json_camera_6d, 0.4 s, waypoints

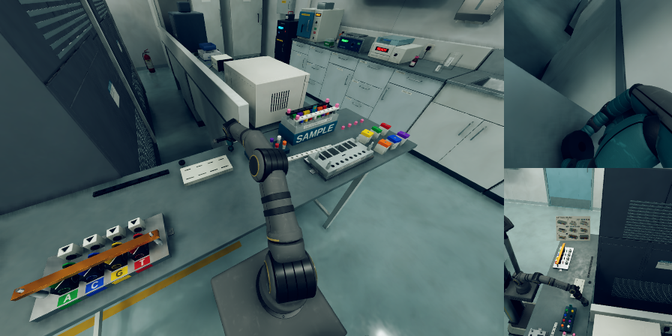R -113 -108 898, 0 69 72, -17 -71 68, 14, tips 13 21 104, 13 58 105, 5 36 61. Base. Camera 584, 0 -70 -72
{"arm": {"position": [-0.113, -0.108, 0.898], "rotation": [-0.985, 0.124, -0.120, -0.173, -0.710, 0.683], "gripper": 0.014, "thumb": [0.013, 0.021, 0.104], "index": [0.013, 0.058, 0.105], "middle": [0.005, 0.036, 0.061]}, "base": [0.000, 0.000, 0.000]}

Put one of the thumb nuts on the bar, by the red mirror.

{"arm": {"position": [-0.113, -0.118, 0.887], "rotation": [-0.983, 0.131, -0.126, -0.181, -0.709, 0.682], "gripper": 0.000, "thumb": [0.015, 0.036, 0.100], "index": [0.015, 0.043, 0.101], "middle": [0.005, 0.036, 0.057]}, "base": [0.000, 0.000, 0.000]}
